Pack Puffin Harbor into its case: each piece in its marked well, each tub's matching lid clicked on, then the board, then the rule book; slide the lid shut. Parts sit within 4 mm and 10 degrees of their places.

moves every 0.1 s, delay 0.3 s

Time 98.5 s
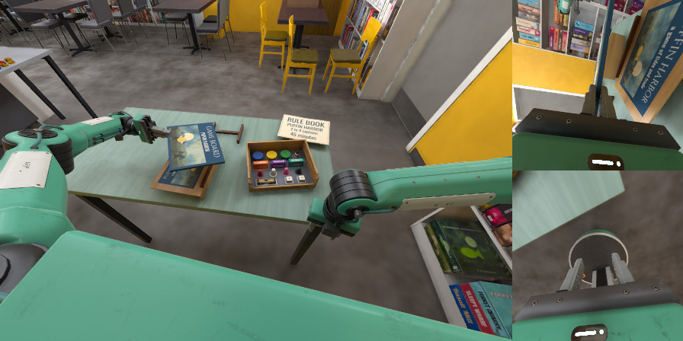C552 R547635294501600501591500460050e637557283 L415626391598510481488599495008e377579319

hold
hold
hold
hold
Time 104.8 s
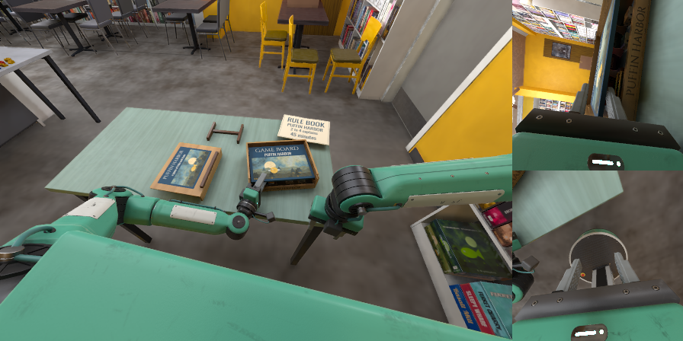C552 R547630294501600501591500460059e637554282 L509646352543504590501600495031e395621308

L501499484
L501499482
L501498483
L501491490
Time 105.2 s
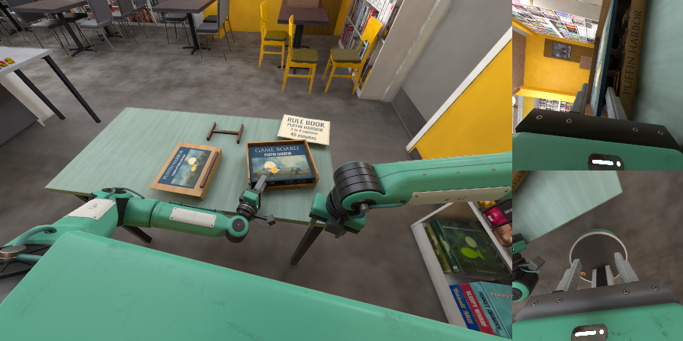C552 R547628294500600501591500460059e637553282 L509647349543504590501600495031e396622307

L500480496e500494506
L500462499e501481520
L501449500500500499500e505465536
L507449500500503495500e505466532
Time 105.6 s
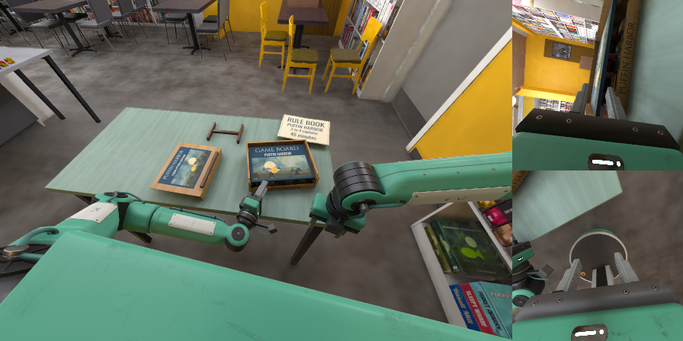C552 R547628294500600501591500460059e637553282 L509645342543504590501600495031e396624306

L513455501499507490500e502478518
R500499499 L519467501497511485500e499488508
L523474500496514480500e498492504
L524479499495516479500
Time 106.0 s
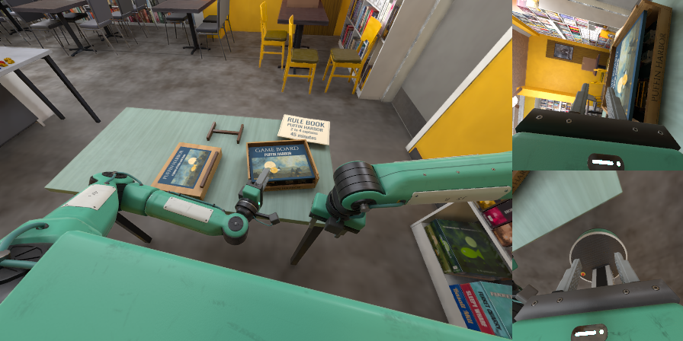C552 R547628294500600501591500460059e637553282 L511626342545503589504600495031e397612317

L524480498494518480500
L523480497493519482500
L522481495492520484500
L520482493491521486500
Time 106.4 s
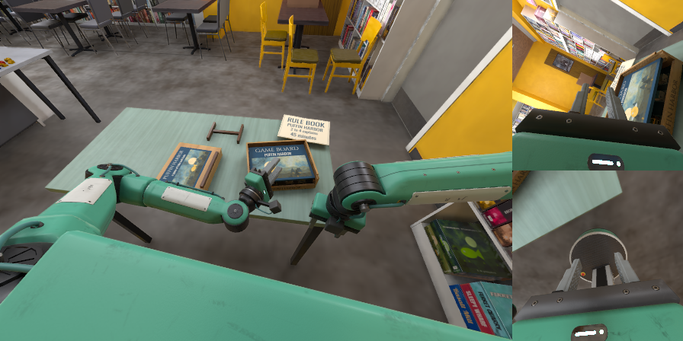C552 R547628294500600501591500460059e637553282 L520614343561494579529595485031e397609319

L519484491489522488500
L517487490487522491500
L514491490486522494500
L511494490485522497500
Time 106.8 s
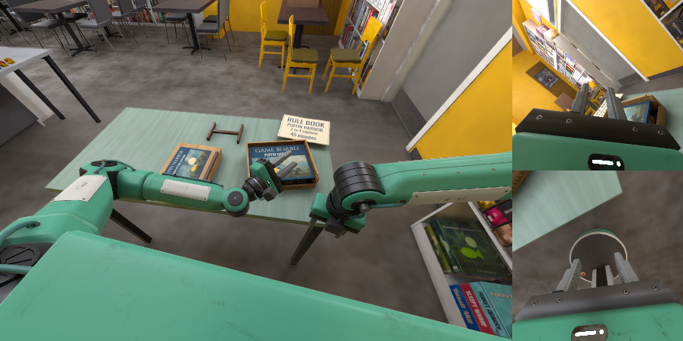C552 R547628294500600501591500460059e637553282 L530606341579485559544582463031e395606320

L508498491484521501500
L505502491482519504500
L501506493481517507500
L497510496481515511500
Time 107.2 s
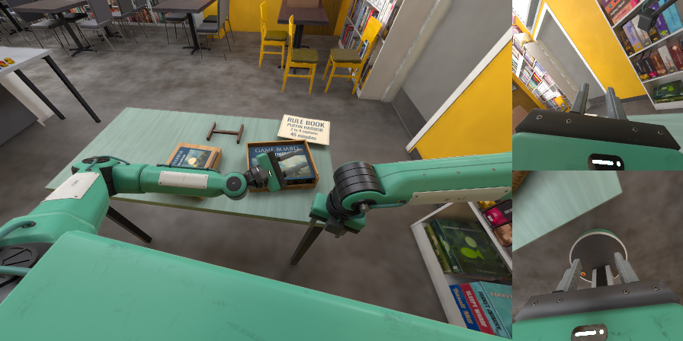C552 R547628294500600501591500460059e637553282 L536602337593486534534566433031e393603320

L493512499481513514500
L489515502481509516500
L485517505481505518500
L481518508481502519500e502441514
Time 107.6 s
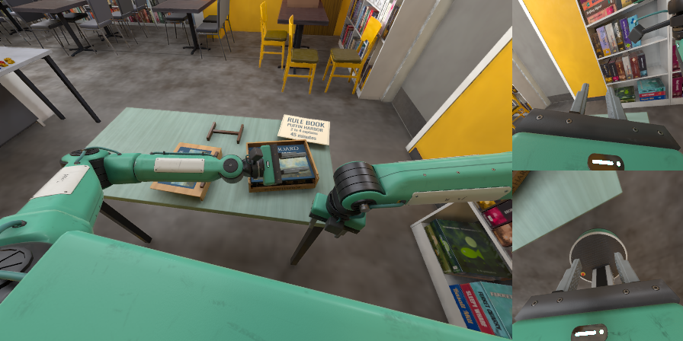C552 R547628294500600501591500460059e637553282 L537605335599503510507546411031e390595323

L478518510482499520500e504444510
Re499501500 L474517512483496520500e505445507
L472516514483493521500e507446504
L471515515484491521500e509451502
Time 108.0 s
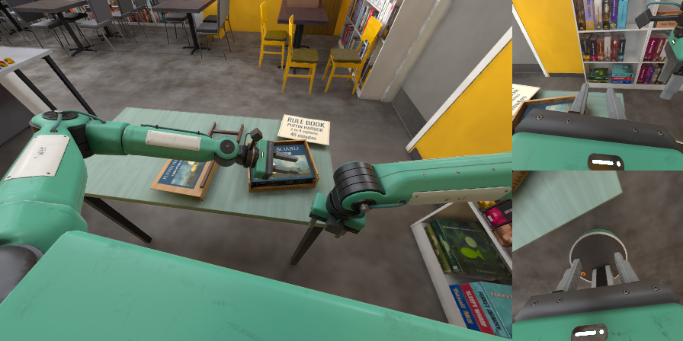C552 R547628294501600501591500460059e637553282 L531613337596529496491517402031e389571330

L470514515485490520500e509457500
L467512516486488520500e509462498
L466510516487486519500e506466496
L464508516488484519500e504472495
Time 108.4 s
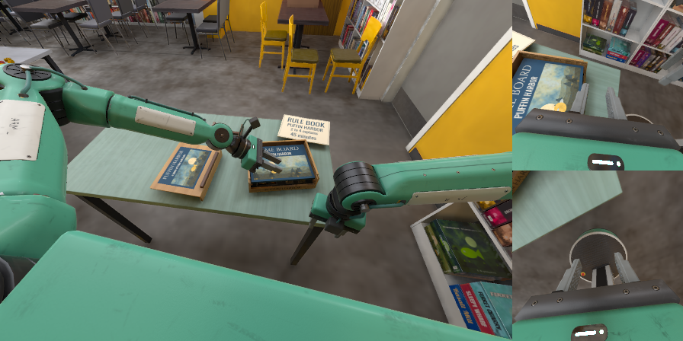C552 R547628294501600501591500460059e637553282 L519620343583556493499489401031e392548331

L464506516489483518500e503477495
L463504515490482518500e502481495
L462503514491481517500e498486494
L462501513492480517500e496491494
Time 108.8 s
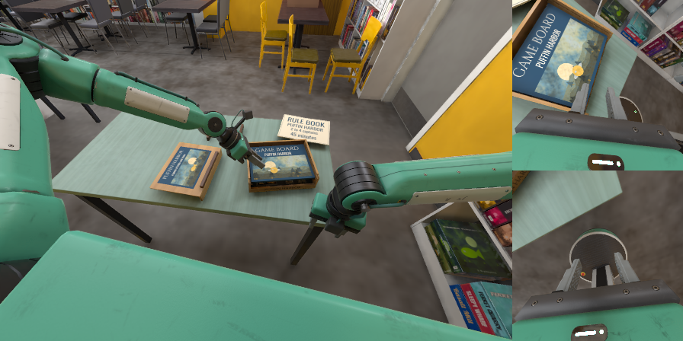C552 R547628294500600501591500460059e637553282 L503625351565576496525473407031e393532329

L461500512492479516500e495495495
L461498511493478516500e493498495
L461496510494479515500e491501495
L461494508495478515500e490504495
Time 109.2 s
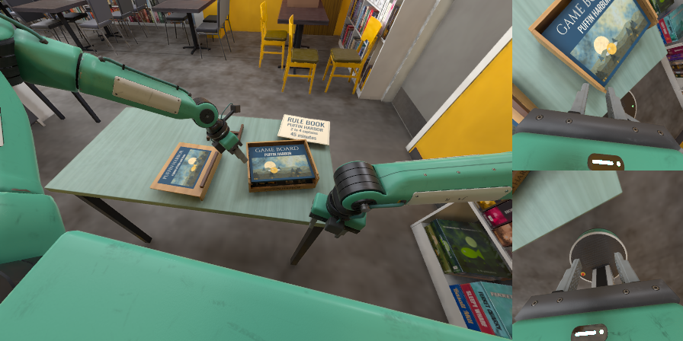C552 R547628294500600501591500460059e637553282 L487627358543590499557472423031e392525326

L461493507495477515500e489506495
L463493505496478514500e490508496
L466496504497479513500e491511498
L476510502498484509500e493520502
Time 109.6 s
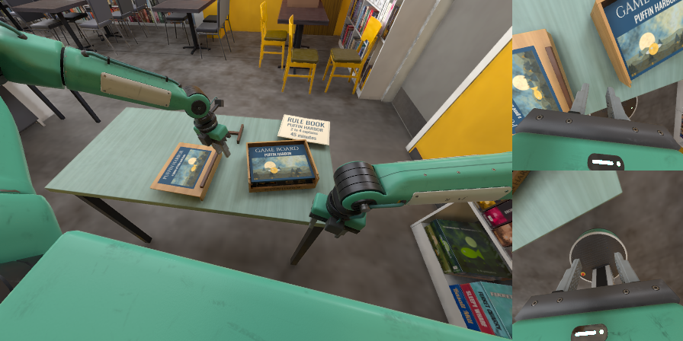C552 R547628294500600501591500460059e637553282 L469625363521598501585483450031e387525322

L485525500499491505500e493531505
L493535500500497503500e495541508
L498539500e497543508
L500533499500500500500e498535505
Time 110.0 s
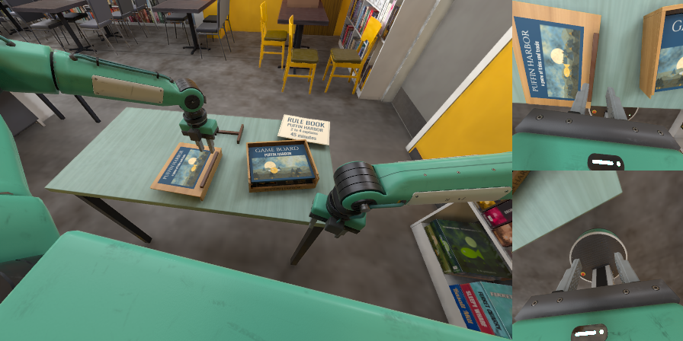C552 R547628294500600501591500460059e637553282 L455626366503600500598498478031e382531321

L500523498e501521504
L501511498e504509504
hold
hold
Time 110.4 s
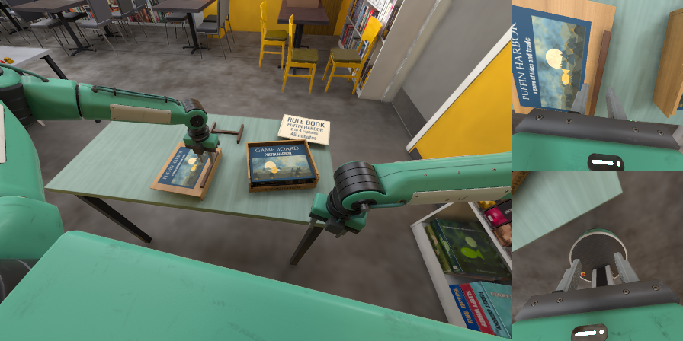C552 R547628294501600501591500460059e637553282 L453641366500600499598500481031e380547323

hold
hold
R499500500500501500500
R498501502500504501500
R496502505500508503500e499501500
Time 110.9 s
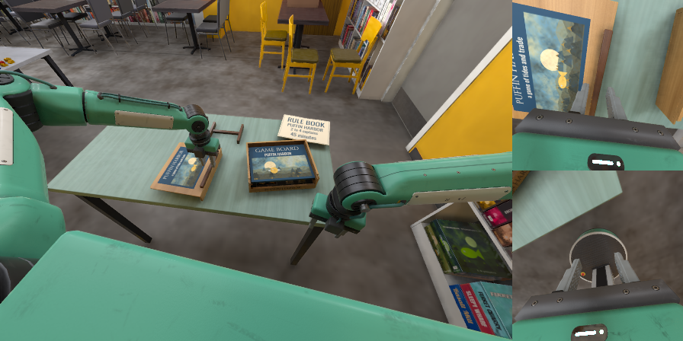C552 R547628294501600501591500460059e637553282 L453644366500600499598500481031e380549324

R493502508500512505500
R490503511499516506500e500500501
R488504515499520507500e499502502
R486504519498524508500e497504503
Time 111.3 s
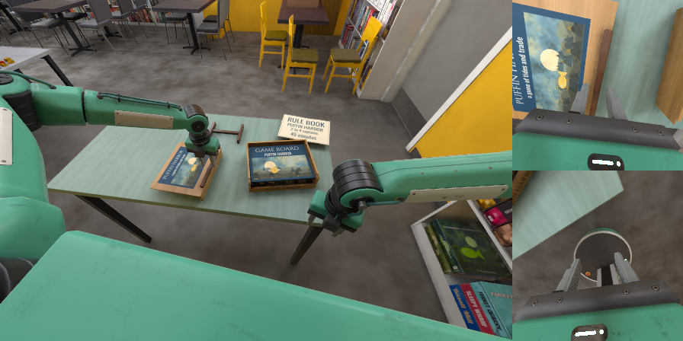C552 R546629296498600501587502452059e637553282 L453644366500600500598500481031e380549324

R485505523497527510500e498506502
R484505527497530511500e499505502
R484504531496533512500e499506502
R484504534495536514500e498506502
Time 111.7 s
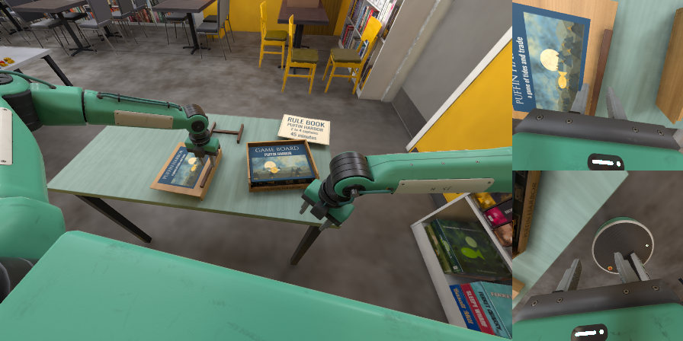C552 R540631303487599500567509426059e636554283 L453644366500600500598500481031e380549324

R484503538494539515500e497507503
R486502543492541516500e497506504
R488501546491541517500e496508504
R491500549491542519500e498509502
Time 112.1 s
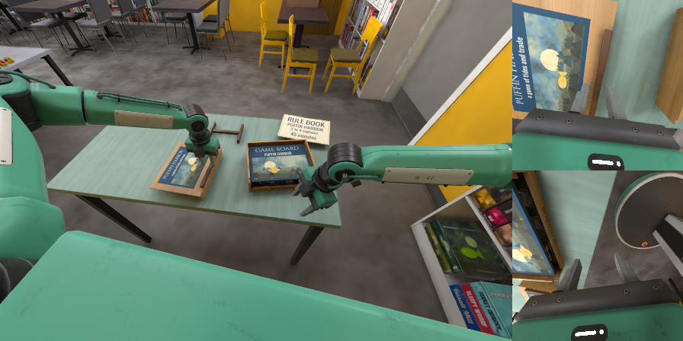C552 R533633318469595505518511402059e635556284 L453644366500600500598500481031e380549324

R494499552490543521500e498509502
R499497554488542522500e497507503
R503496554488541523500e495510504
R506494555488540524500e496510503
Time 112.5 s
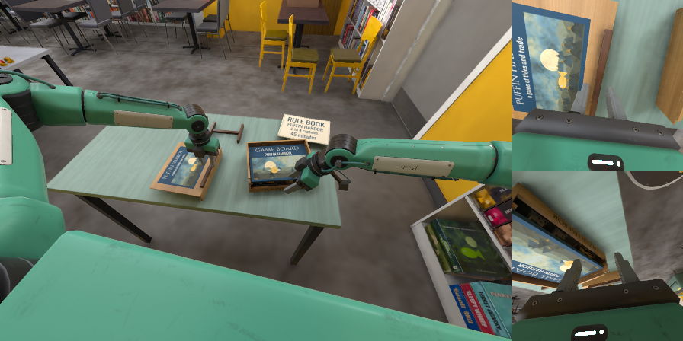C552 R528634339451585518455493411059e634560286 L453644366500600500598500481031e380550323

R511494554488539525500e495510504
R515493553489537526500e496510503
R518491551489535527500e496509503
R521490547490531527500e496507503
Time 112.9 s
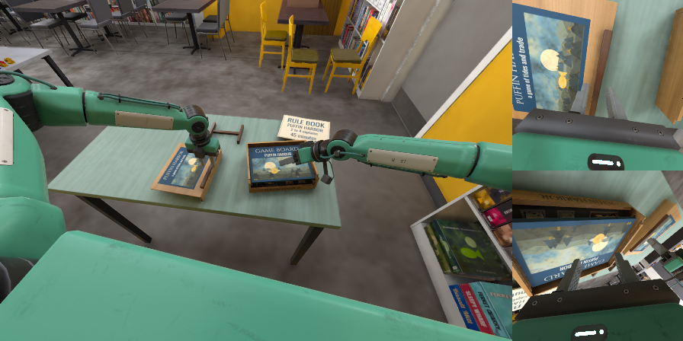C552 R530633364440571537422456456059e632564287 L453645366500600500598500481031e380550324

R524490544491529527500e496507503
R525490541492526526500e495507504
R525491536494523524500e496507503
R525491531495520523500e495508501
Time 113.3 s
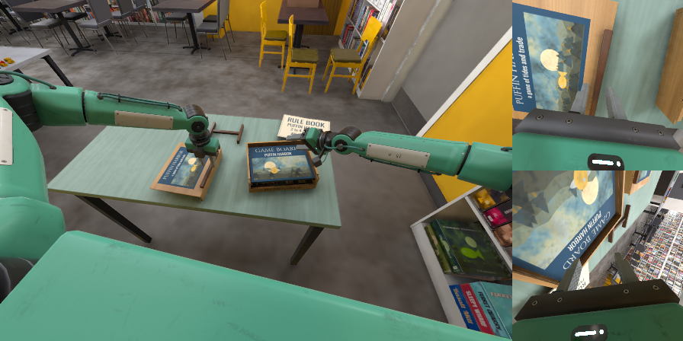C552 R539629386438553558437422504059e630566288 L453645365500600500598500481031e380549324

R523490526496517521500e497508501
R522490522497515519500e496506503
R519492518498512517500e497505501
R516493513498510514500e497505502
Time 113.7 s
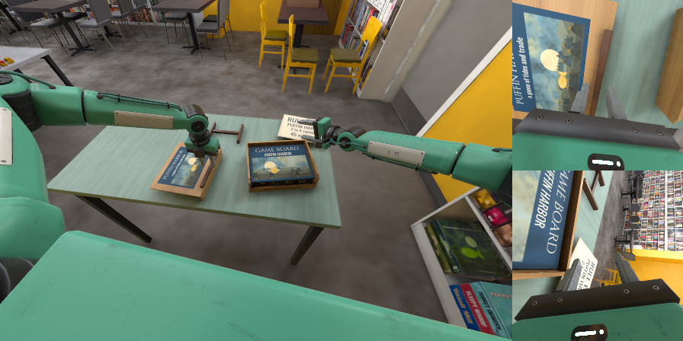C552 R550625402444537574475407527059e629569289 L453644365500600500598500481031e380549323

R514494510499508511500e497504502
R510496506500505507500e497503502
R505497503500503504500
R501498500500501502500
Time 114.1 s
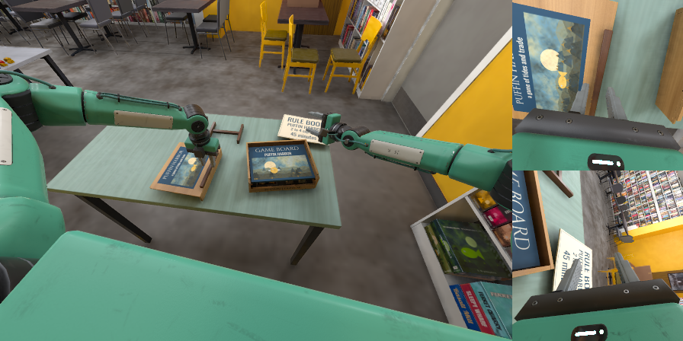C552 R558622410449527582503406533059e628570289 L453644365500600500598500481031e380549323

R500498498
hold
hold
hold
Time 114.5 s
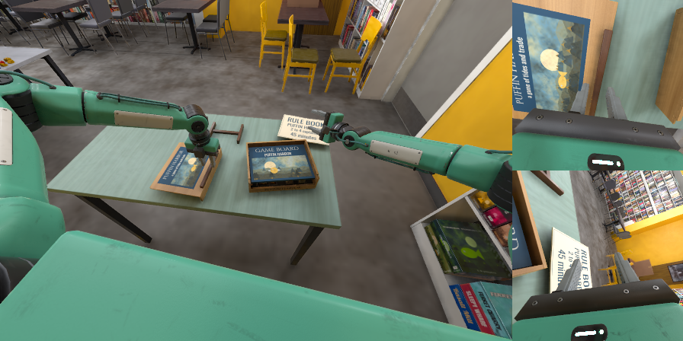C552 R560622412450524583509406533059e628571290 L453644365500600500598500481031e380549323

hold
hold
R498498496
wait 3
R499499498
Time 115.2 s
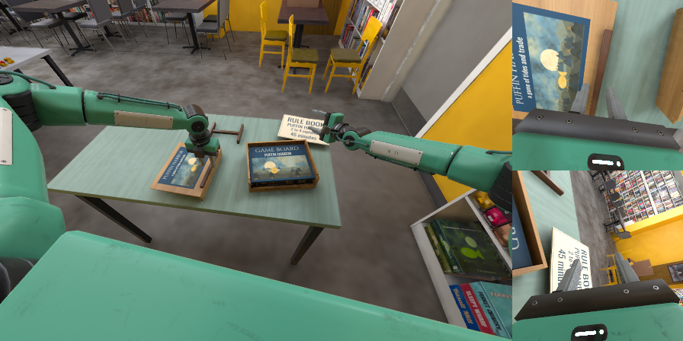C552 R560622411450524583509406533059e628571289 L453644365500600500598500481031e380549323

R499503499
R500520499
R500537499
R500541499
R499536499
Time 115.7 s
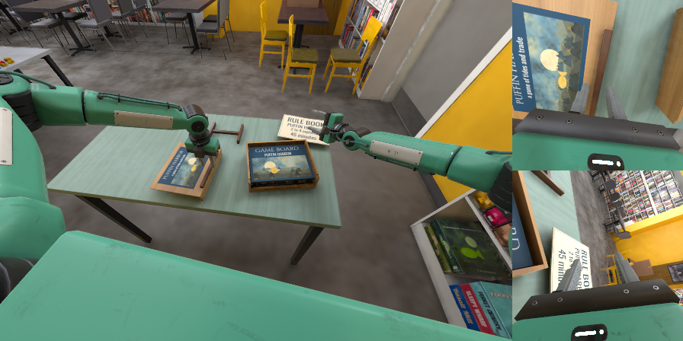C552 R560622411450524583509406533059e628572289 L453644365500600500598500481031e380549324

R500526498
R500518497
R500507499
hold
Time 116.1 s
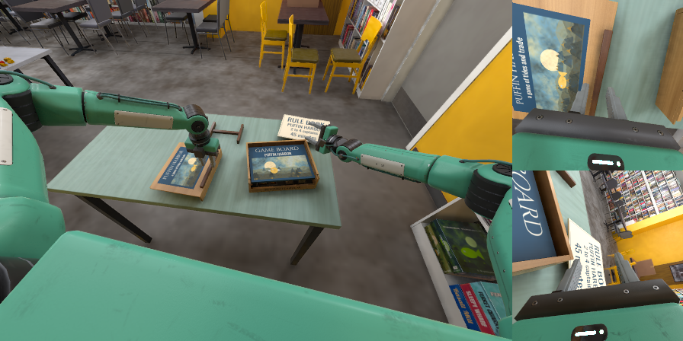C552 R560639412450524583509406533059e623580292 L453644365500600500598500481031e380549323

R500499498
hold
R501500498
R500505499
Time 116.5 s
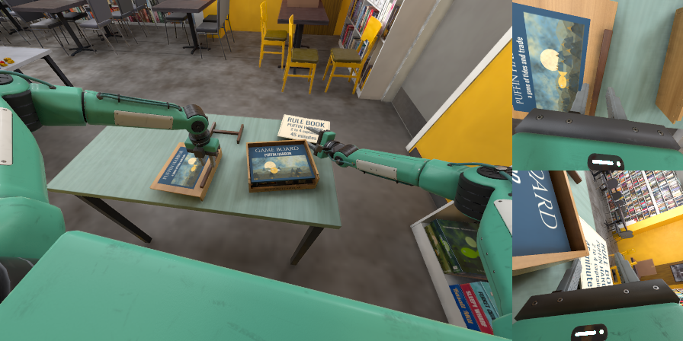C552 R560644412450524583509406533059e621582293 L453644365500600500598500481031e380549323

R500512499
R500515499
R501513500
R500507499
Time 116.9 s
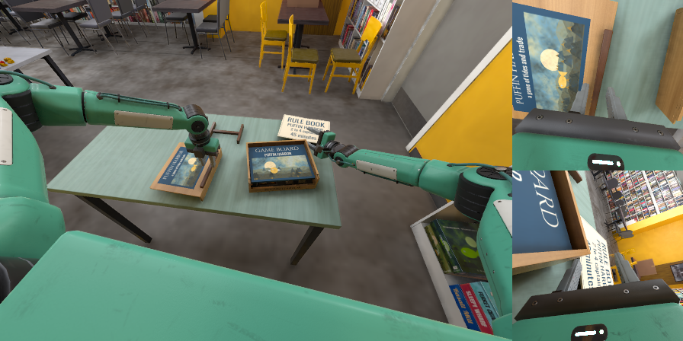C552 R560645412450524583509406533059e621583293 L453644365500600500598500481031e380549324

hold
R502499502
R503499508
R503499512
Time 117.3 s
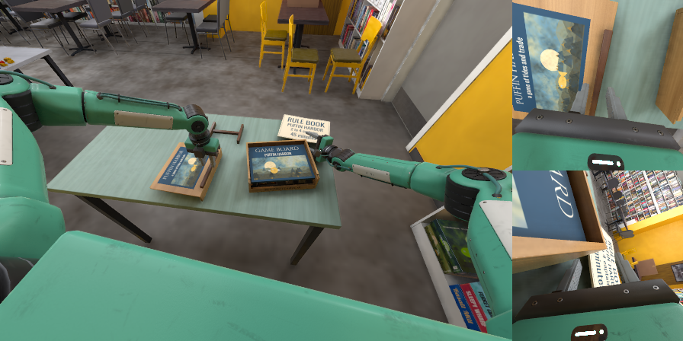C552 R560651412450524583509406533059e618586294 L453644365500600500598500481031e380549323

R503499513
R504499512500501500500
R503499509
hold
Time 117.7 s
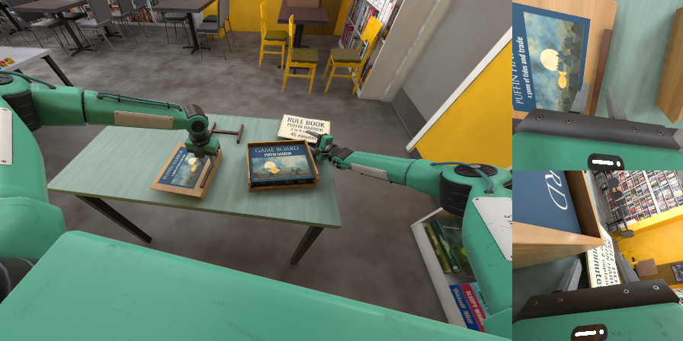C552 R561651415450524583509406533059e614585297 L453644365500600500598500481031e380549323

R501498500
hold
hold
R500499498500500500460
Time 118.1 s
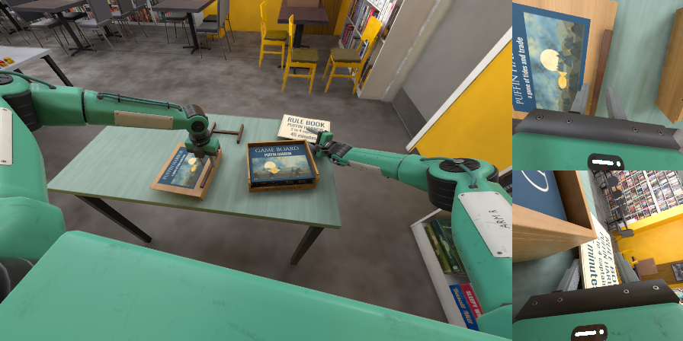C552 R562651420451524584509406533059e610584299 L453644365500600500598500481031e380549323

R500499498500500500460
R500499498500500500460
R500499498500500500467
hold
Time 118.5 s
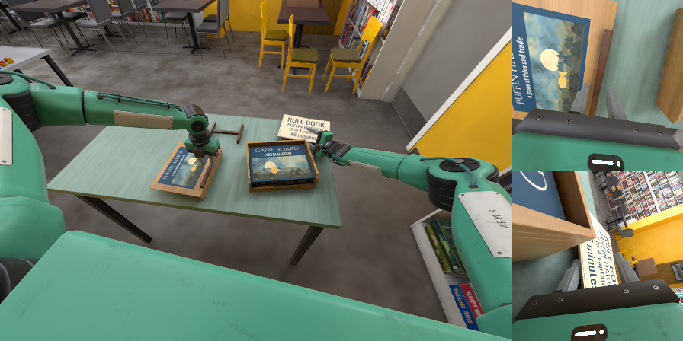C552 R563651420451524584509406533055e610584299 L453644365500600500598500481031e380549323

hold
hold
hold
hold
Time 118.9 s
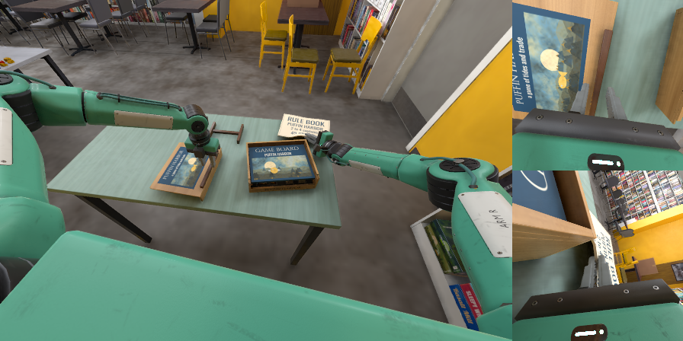C552 R563651420451524584509406533004e610584299 L453644365500600500598500481031e380549323

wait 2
R501496499502500500500
R501492499504500499500
R501485499507500498500
R500480499510500497500
R500477498513500497500
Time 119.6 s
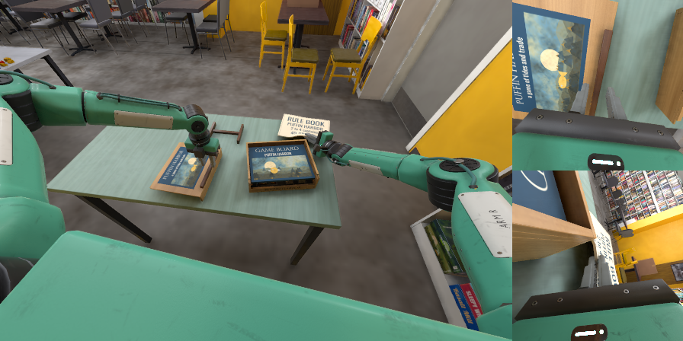C552 R563651420451524584509406532004e610584299 L453644365500600500598500481031e380549323

R500476498513500497500
R500480498508500498500
R500481499503500500500
R500472498
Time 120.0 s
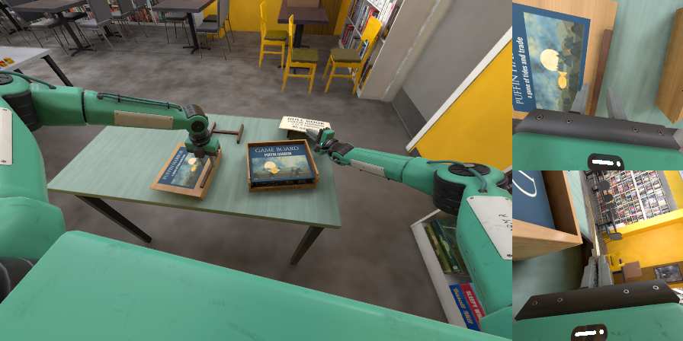C552 R563643420452514586505402518004e614586297 L453644365500600500598500481031e380549323

R498463496e513479497
R495457488501499500500
R490457478501497500500
R484466466503495500500
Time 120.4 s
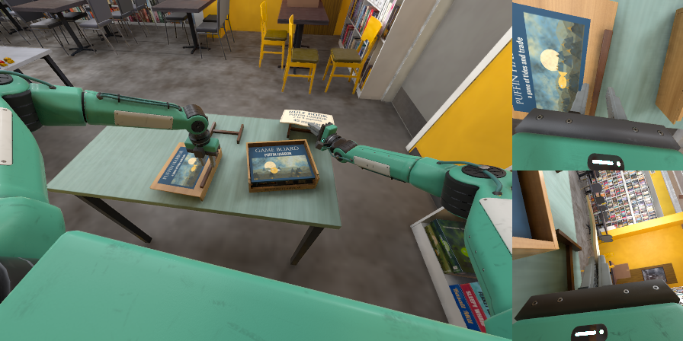C552 R563634420452508587503401511004e617584295 L453644365500600499598500481031e380549323

R479477458505492500500
R476487453505491500500
R475492452505492500500e516501483
R475496450504492500500e514502484
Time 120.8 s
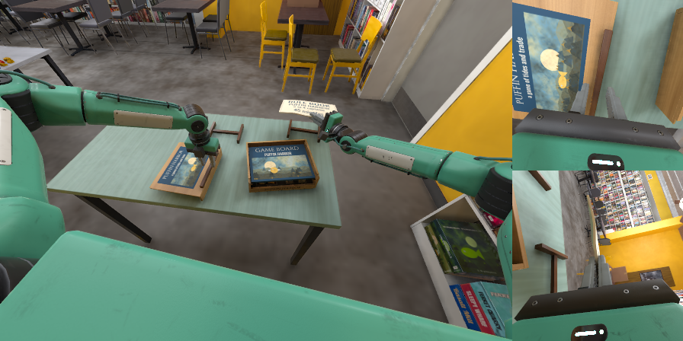C552 R559617412449507586503401510004e628577288 L453644365500600500598500481031e380549323

R476497451504492500500e512501486
R476496451505492500500e510503487
R475496451505493500500e509503488
R475497451504493500500e508505488
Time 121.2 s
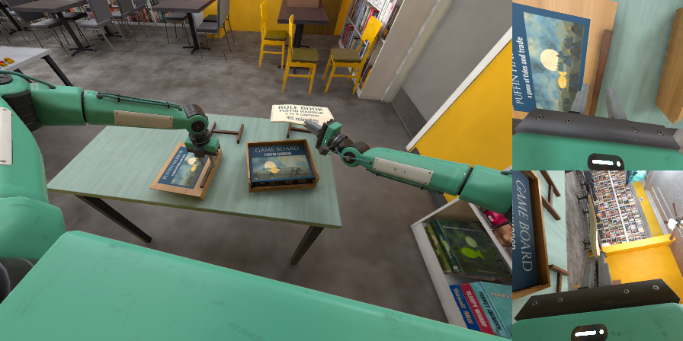C552 R548613391439502579501400504004e636577280 L453644365500600500598500481031e380549323

R476500452503493500500e506506490
R479506457504493500500
R482512464504493500500
R489514478
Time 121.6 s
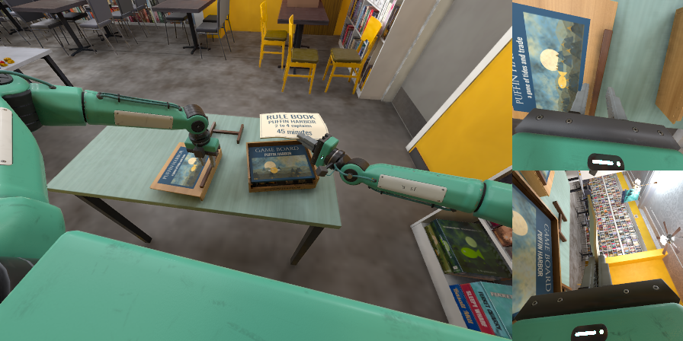C552 R537612371431498572501400497004e641579274 L453644366500600500598500481031e380549324

R496513491
R499508497
hold
hold
